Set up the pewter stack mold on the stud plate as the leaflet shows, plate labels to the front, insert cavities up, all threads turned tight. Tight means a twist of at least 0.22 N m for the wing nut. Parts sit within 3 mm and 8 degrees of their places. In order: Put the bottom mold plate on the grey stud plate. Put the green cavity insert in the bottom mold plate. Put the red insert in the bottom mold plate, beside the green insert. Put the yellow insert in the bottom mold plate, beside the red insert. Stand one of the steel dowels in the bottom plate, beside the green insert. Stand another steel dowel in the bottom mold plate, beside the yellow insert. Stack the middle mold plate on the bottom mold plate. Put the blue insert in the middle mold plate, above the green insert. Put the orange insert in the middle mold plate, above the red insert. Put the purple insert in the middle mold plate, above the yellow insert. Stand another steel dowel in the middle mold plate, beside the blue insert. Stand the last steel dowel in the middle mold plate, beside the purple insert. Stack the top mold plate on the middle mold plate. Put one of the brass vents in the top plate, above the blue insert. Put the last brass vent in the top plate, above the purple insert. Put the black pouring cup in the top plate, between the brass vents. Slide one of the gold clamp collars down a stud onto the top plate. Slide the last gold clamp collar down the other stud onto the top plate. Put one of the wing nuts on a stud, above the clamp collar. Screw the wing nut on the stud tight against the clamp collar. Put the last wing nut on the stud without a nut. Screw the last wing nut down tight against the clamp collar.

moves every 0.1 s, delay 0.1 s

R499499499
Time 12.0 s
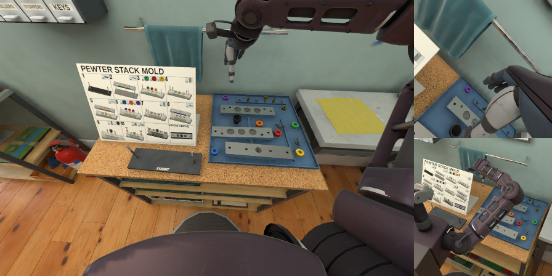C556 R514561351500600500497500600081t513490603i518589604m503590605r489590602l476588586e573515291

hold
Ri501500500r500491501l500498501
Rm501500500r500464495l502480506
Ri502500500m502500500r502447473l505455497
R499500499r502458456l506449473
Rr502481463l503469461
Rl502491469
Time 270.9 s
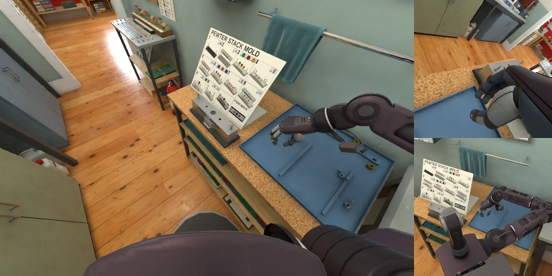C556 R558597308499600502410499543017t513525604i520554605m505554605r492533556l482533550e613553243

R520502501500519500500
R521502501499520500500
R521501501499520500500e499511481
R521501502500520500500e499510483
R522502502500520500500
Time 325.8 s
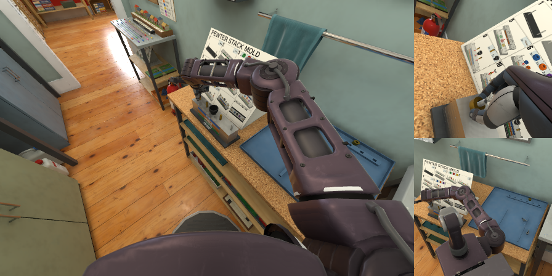C556 R488608378500600500525500597007t514525604i513553605m506537553r491536547l482535543e532548311

hold
R500500499t501509498i501492498
Rt500502500i500499500
R500499499t500498500i500502500
Rt500496500i500504500
hold
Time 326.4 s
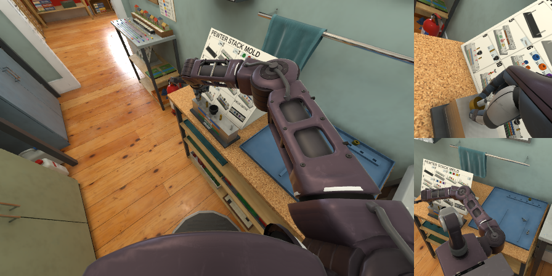C556 R488608378500600500525500597010t514524605i513555605m506537553r491536547l482535543e533548311

Ri500501500
Rt500498500i500501500m500499504r500500501l500499501
Rt499499500m500498506r500498505l500498505
Rt499499500m499499507r500499504l500499503
Ri499501500m499500505
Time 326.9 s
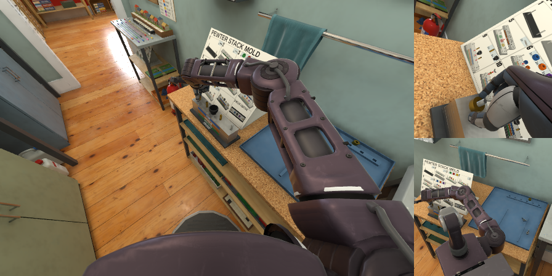C556 R488608378500600500525500597014t513520604i513558605m506536557r491535550l482533546e533548311

Rm500501504r500499503l500500501
Rm500500502
Rm500501501r500499503
Rl501500501
Rl501500501
Rm500500501l500500501
R500500498l500500501
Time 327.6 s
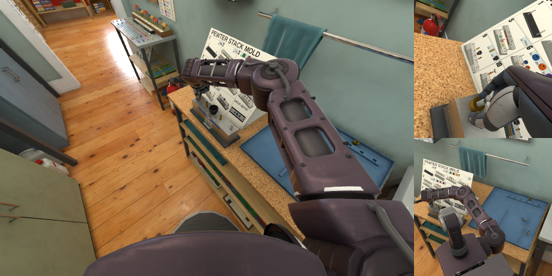C556 R488608378500600500525500597015t513520604i512559605m505537562r491534555l482533548e533548311

Rl500500501
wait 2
Rl501500501
Re503511501
Re506519501
hold
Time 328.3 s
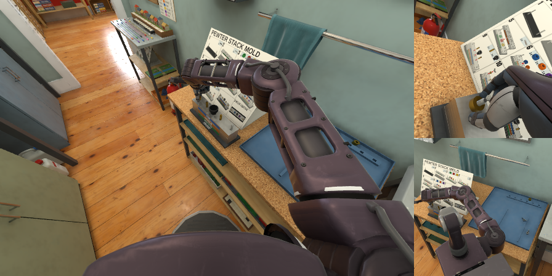C556 R488608378500600500524500597015t513520604i512559605m505536562r491534555l482533550e534549311

R499499499
hold
hold
Re502531498
R500500499e502541498
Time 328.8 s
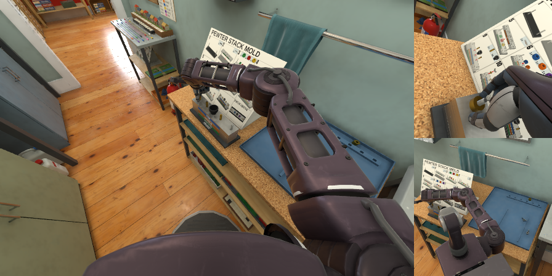C556 R488608378500600500525500597015t513520604i512559605m505536562r491534555l482533550e534552311

hold
hold
hold
R500489498e503491501
R502478497t500501500i500499500e506481502
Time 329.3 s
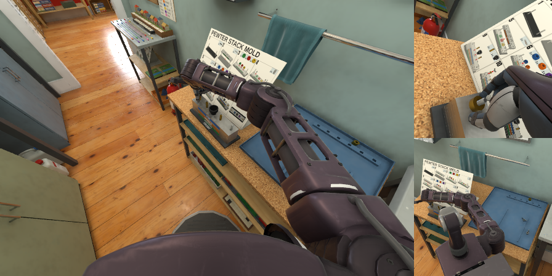C556 R488608378500600500525500597015t513520604i512559605m505536562r491534555l482533550e535563311

R509472491501499499500t499500500e517474502
R516474483501498498500t500499500
R528481474501496498500t500499500
R537488467501495498500
R543493463500495497500e553451484
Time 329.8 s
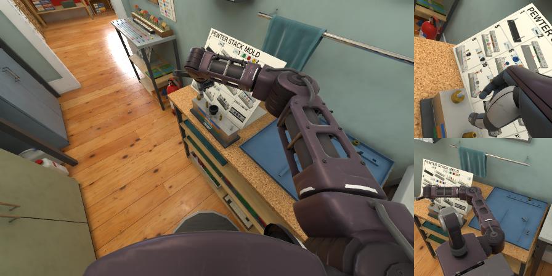C556 R495597372502600502522498598015t512520604i513559605m505536562r491534555l482533550e547553311

R545495463500495497500e547445479
R547496464499495497500e545454474
R547499465499494497500e545472472
R547500468499494497500e545486471
R548501469500494496500e547497468
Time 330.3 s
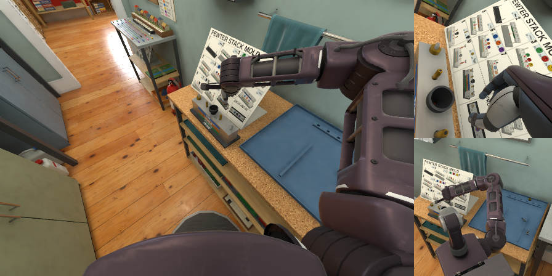C556 R518594354506600504512495599015t512519604i513559605m505536562r491534555l482533550e572533300

R549502471500494496500e548505464
R549503472500494496500e548513460
R550504474500494496500e545516456
R550505475500494496500e542516451
R551507477500494497500e538521447
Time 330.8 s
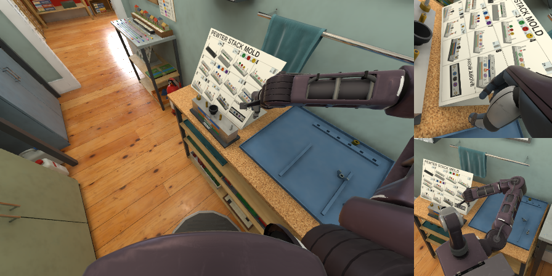C556 R544596340512599506501494600015t512519604i513559605m505536562r491534555l482533550e596536281

R552508479500494497500e533528444
R553509481500494496500
R553510483500494496500
R553510485500495496500
R554510487500495496500
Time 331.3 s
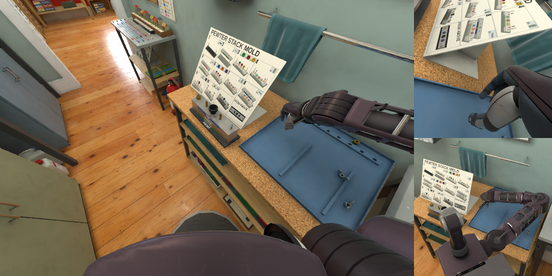C556 R571599329517598508489494599015t512519604i513559605m505536562r491534555l482533550e611549253

R554510489500494496500
R554511490500494496500
R554511492500494496500
R555512494500494495500
R555512496500495495500
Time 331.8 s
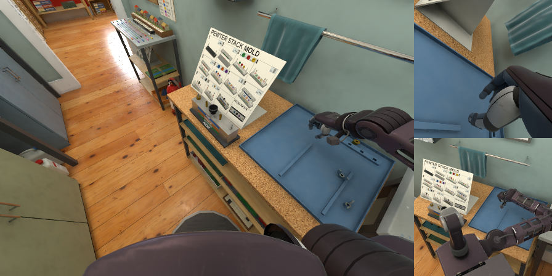C556 R599605324521597510479494598015t512519604i513559605m505536562r491534555l482533550e613559233

R555512497500495496500
R554512499499494496500
R555512501499494496500
R554513502499494496500
R553512503500495496500
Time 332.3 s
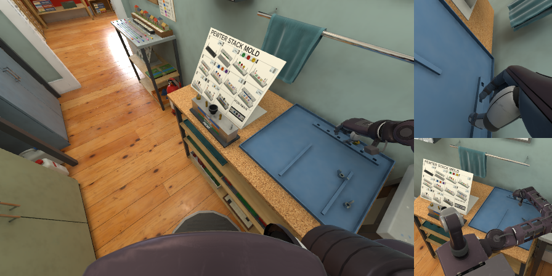C556 R628612323526596512469497595015t512519604i513559605m505536562r491534555l482533550e613558232

R548511504500496496500
R542509504500496496500
R531506504500497496500
R520503503500498497500
R509501502
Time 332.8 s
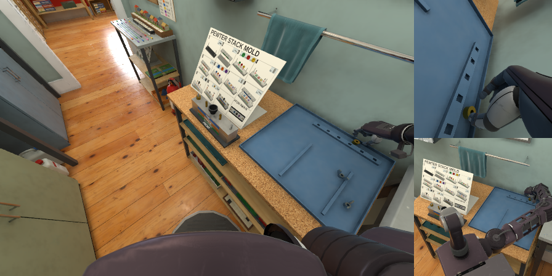C556 R652617324530594513462499592015t512519604i513559605m505536562r491534555l482533550e612555247

R502500500
hold
hold
hold
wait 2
R498498500
